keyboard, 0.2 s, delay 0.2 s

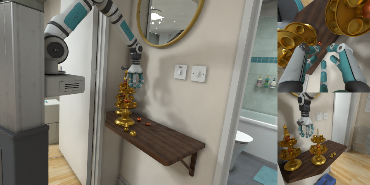R -14 140 1137, 5 100 5, 96 -6 27, 39, tips 0 -27 146, 26 -8 146, 16 22 146, -17 22 146, -26 -9 146. Base. Camera 384, 1 16 99, 100 -9 0

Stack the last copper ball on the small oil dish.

> d23 f40 s9 i1 e6 j2
